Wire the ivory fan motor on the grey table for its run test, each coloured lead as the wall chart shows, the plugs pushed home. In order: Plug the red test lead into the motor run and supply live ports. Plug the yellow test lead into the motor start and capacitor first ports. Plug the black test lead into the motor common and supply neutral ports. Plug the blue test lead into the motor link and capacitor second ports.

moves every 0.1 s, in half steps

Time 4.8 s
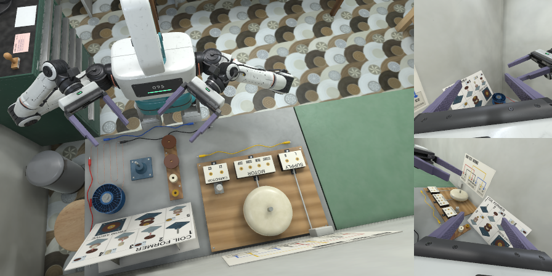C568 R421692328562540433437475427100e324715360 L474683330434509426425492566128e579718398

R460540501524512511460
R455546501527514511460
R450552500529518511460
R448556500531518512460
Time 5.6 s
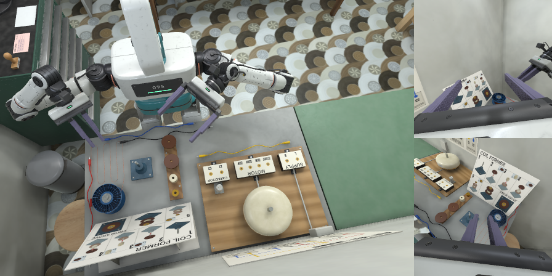C568 R399715328537577448422494437027e321715365 L474683330434509426425492566128e579718398

R448556500531516512500
R448556502531516512500
R448554502531518512500
R449554501532518514500e492498515
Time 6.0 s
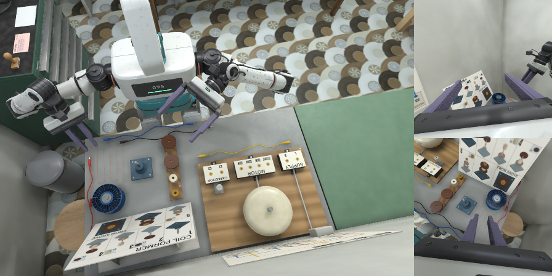C568 R388727329524590464415501447027e319717369 L474683330434509426425492566128e579718398

R449554501532518514500
R449552501531516512500
R448554500531516512500
R448556500529518514500e495502510
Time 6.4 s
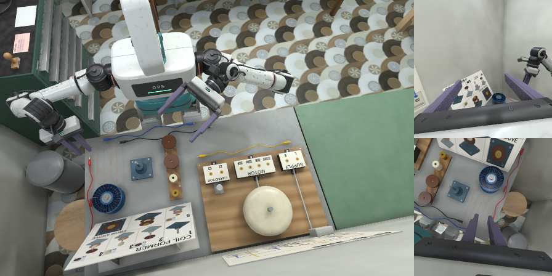C568 R376739329511598485409504459027e318718371 L474683330434509426425492566128e579718398

R450556503529518514500
R453556503531516512500
R458560501531516512500
R463562499529518514500
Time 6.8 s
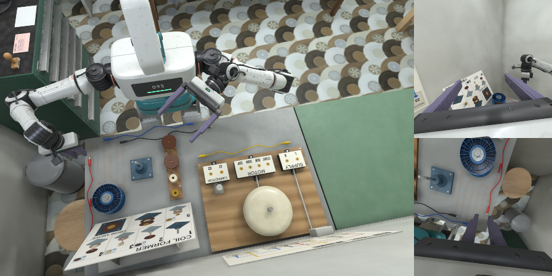C568 R366753329501600508404504473027e317717372 L474683330434509425425492566128e579718398

R470566500529518514500e507492490
R479564501527514511500e511498482
R489558500522512509500e512504478
R494552500515508508500
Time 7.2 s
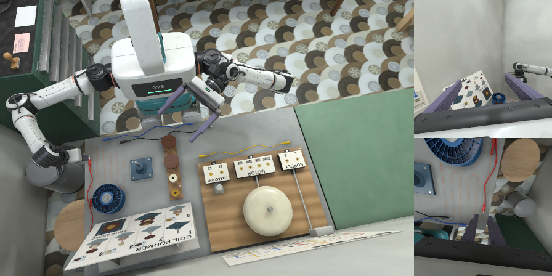C568 R363766329496596528401500483027e319717368 L474683330434509425425492566128e579718398

R497546500506504503500
R499532501
R500514500
hold
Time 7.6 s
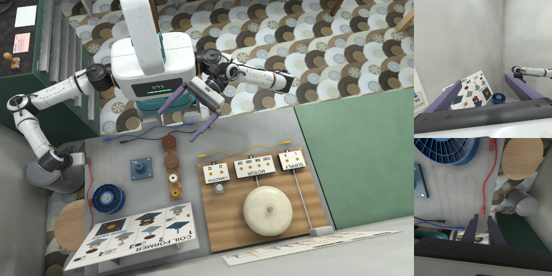C568 R362772329495596529401500484027e319718368 L474683330434509426425492566128e579718398

hold
R500502500
R500516503500498500500
R500532506
R500540506500498500500
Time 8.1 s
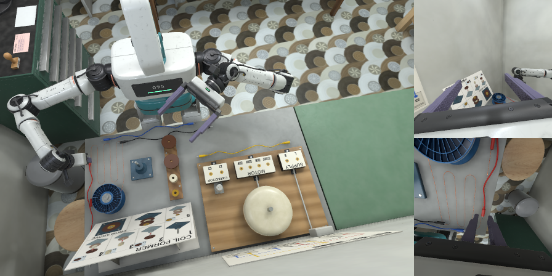C568 R362775330495596529401500484027e319719368 L474683330434509426425492566128e579718398

R498540504499498499500
R500536503
R500530500
R500522500
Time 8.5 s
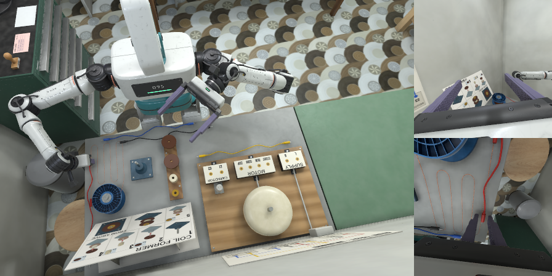C568 R362783330495596529402500483027e318721369 L474683330434509426425492566128e579718398

R500514500
R500508500
hold
R500508500501498499472
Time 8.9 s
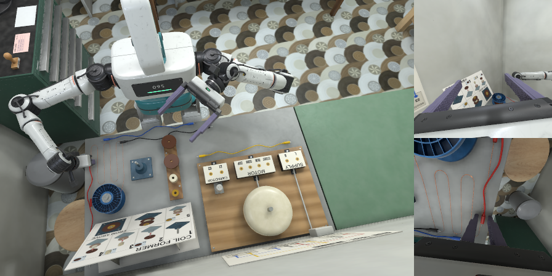C568 R362784330495596528402500482027e318721369 L474683330434509426425492566128e579718398

hold
R500508500500500500500
hold
hold
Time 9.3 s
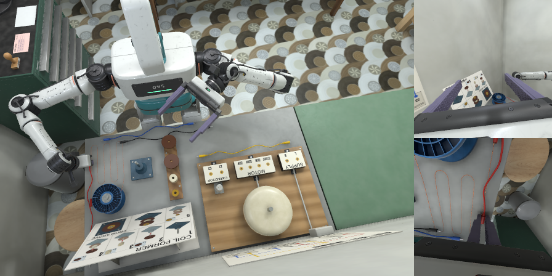C568 R362784330494596528402500482010e318721369 L474683330434509426425492566128e579718398

hold
hold
hold
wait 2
R499486501497500497500
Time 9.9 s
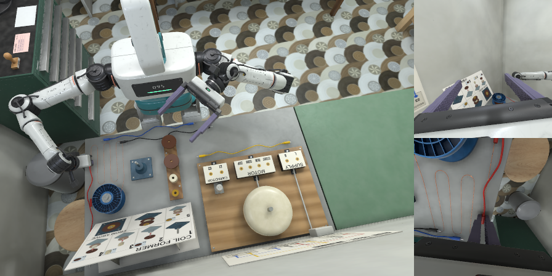C568 R362784330495596528402500482010e318721369 L474683330434509426425492566128e579718398

R499464499492500497500
R500446494484500498500
R500440492480502497500
R499432487476502495500
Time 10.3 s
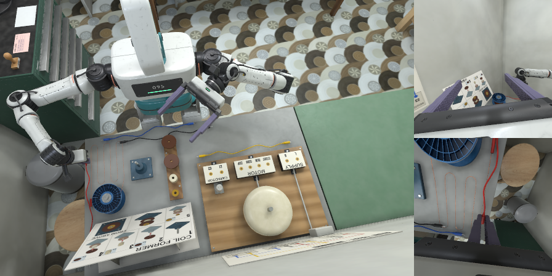C568 R362774329497598517402500482010e316719374 L474683330434509426425492566128e579718398

R499426482473500495500
R501422477470500495500
R502420473470502495500
R502420470470502495500
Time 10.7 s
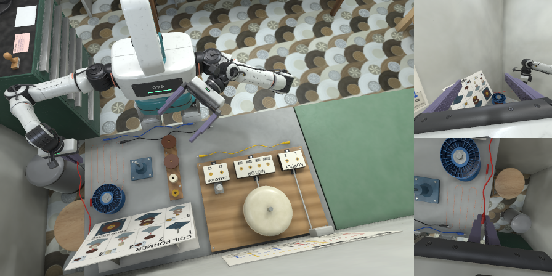C568 R362757324501600495401501483010e314717379 L474683330434509426425492566128e579718398

R504420466472500496500
R504426469477500496500
R504434472480500497500
R502448476484500498500
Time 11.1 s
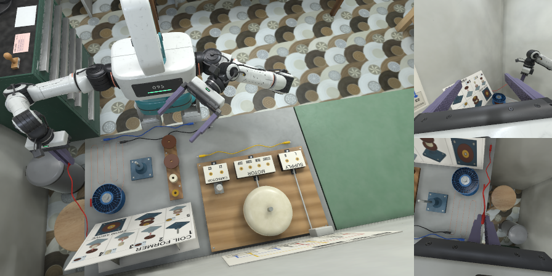C568 R363741317505597477401501483010e315715378 L474683330434509426425492566128e579718398

R502460482490500498500
R502478490
R502494496497500500500
hold
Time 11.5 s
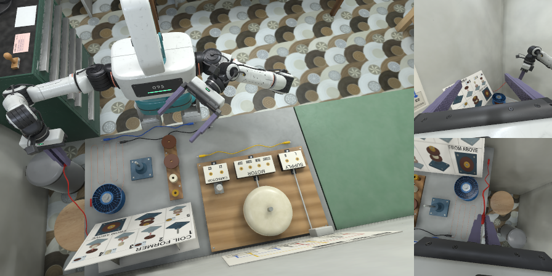C568 R363735315505596472401500483010e315714376 L474683330434509425425492566128e579718398

hold
hold
hold
hold
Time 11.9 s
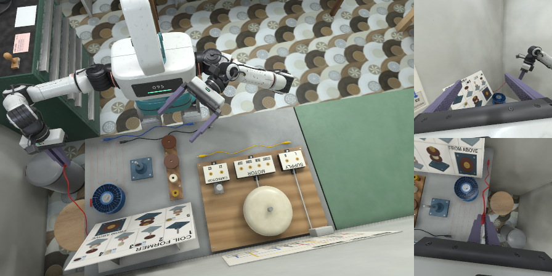C568 R363735315505596472401500483010e315714376 L474683330434509426425492566128e579718398

R502484490496500498500e503490497
R503466480492500500500e505488490
R505452473487500498500e509484483
R507444466484500498500
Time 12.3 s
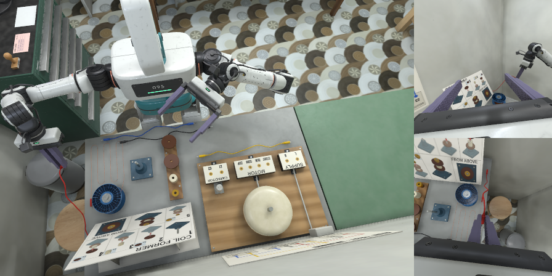C568 R364727310506593465401500483010e316711374 L474683330434509425425492566128e579718398

R508432459483500497500
R509424456482500498500
R509418456479500498500
R509412456477500496500
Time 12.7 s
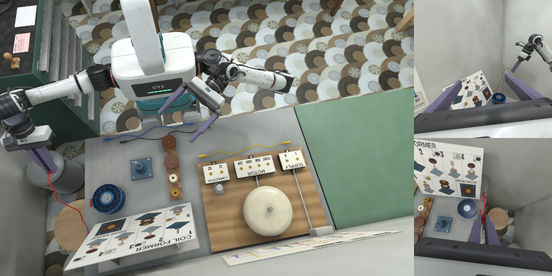C568 R366710301509587452401500483010e321706367 L474683330434509425425492566128e579718398

R510410461476496495500
R511408465475494496500
R516408474475488496500e514470492
R523414481476480495500
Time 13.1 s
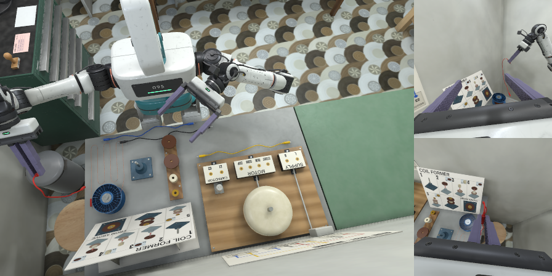C568 R369690294516577439403500475010e325699363 L474683330434509425425492566128e579718398

R531426490480474494500
R540438496486472494500
R547450500487470495500
R555460503490470495500
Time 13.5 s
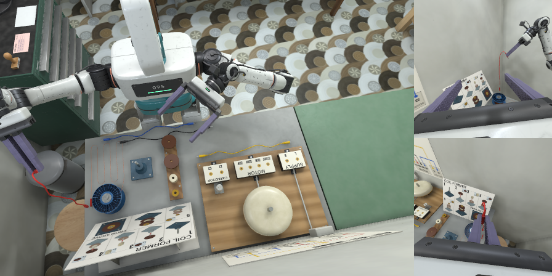C568 R379677293533570436411500454010e328695361 L474683330434509425425492566128e579718398

R561466506493470496500
R565472505493468496500
R571478505493468496500
R575484507495468494500
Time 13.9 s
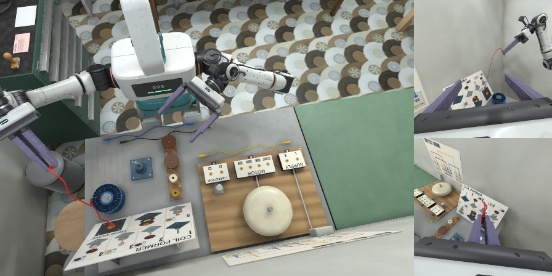C568 R393671295549566443424500435010e333693357 L474683330434509425425492566128e579718398

R583484507495468494500
R592486507496468496500
R595490507496470496500
R593490509496472496500
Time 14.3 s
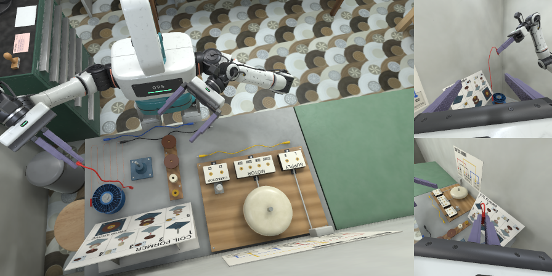C568 R414668296564562454442500419010e340692350 L474683330434509425425492566128e579718398

R587494509499474496500
R578496507499478496500
R565496505497484497500e527490485
R551498505499486499500
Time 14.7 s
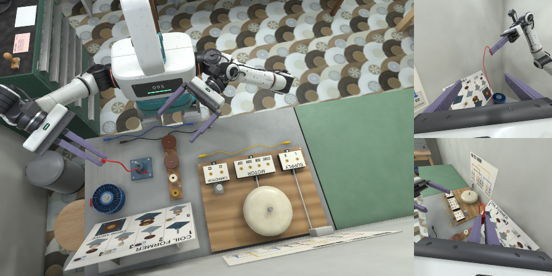C568 R430667298571561464455500411010e348690345 L474683330434509425425492566128e579718398

R539498504499490499500
R528500501500494497500
R514500500
R504500502500498500500
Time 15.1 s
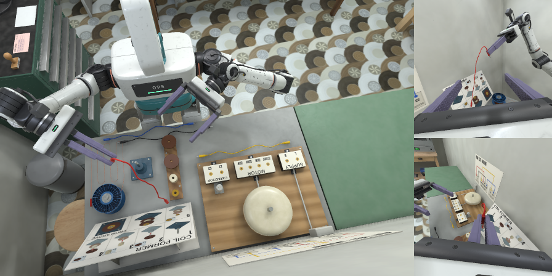C568 R435667298573560467459500409010e351689343 L474683330434509426425492566128e579718398

hold
hold
hold
hold
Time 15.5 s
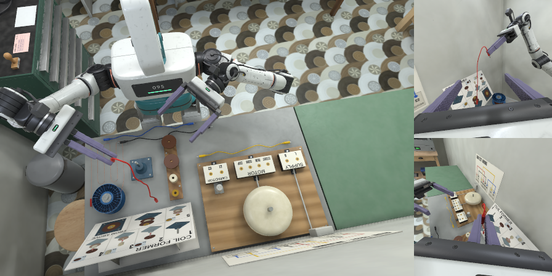C568 R435667298573560468459500409010e351689343 L474683330434509426425492566128e579718398

hold
hold
hold
hold
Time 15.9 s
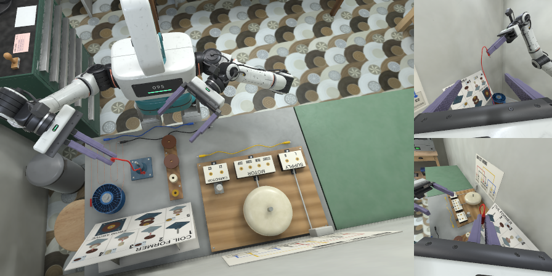C568 R435667298573560468459500409010e351689343 L474683330434509426425492566128e579718398

hold
hold
hold
hold
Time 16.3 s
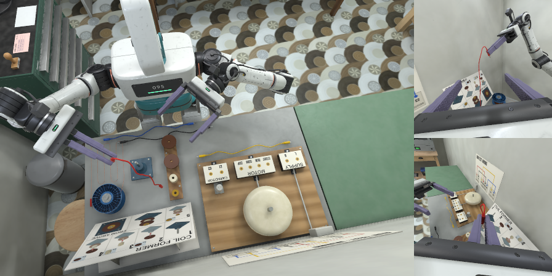C568 R435667298573560468459500409010e351689343 L474683330434509426425492566128e579718398

hold
hold
hold
hold
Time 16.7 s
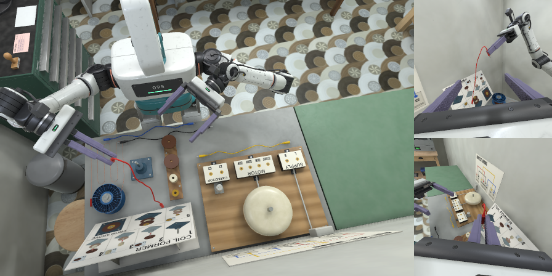C568 R435667298573560468459500409010e351689343 L474683330434509426425492566128e579718398

hold
hold
hold
hold
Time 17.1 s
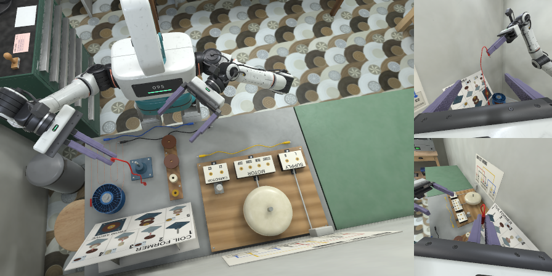C568 R435667298573560468459500409010e351689343 L474683330434509426425492566128e579718398

hold
hold
hold
hold
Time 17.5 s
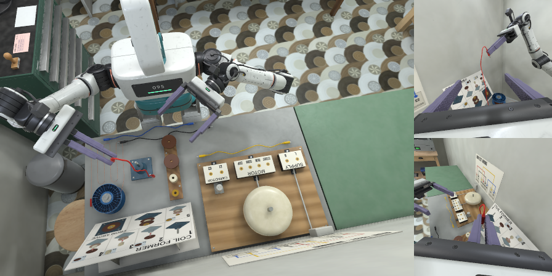C568 R435667298573560468459500409010e351689343 L474683330434509426425492566128e579718398

hold
hold
hold
hold
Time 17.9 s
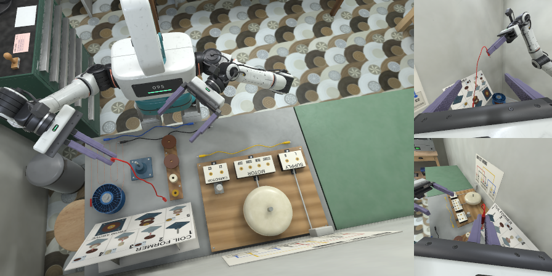C568 R435667298573560468459500409010e351689343 L474683330434509426425492566128e579718398

hold
hold
hold
hold
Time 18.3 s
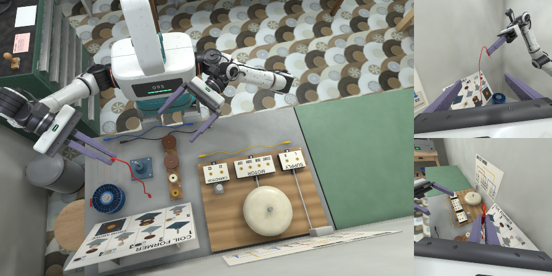C568 R435667298573560468459500409010e351689343 L474683330434509426425492566128e579718398

hold
hold
hold
hold
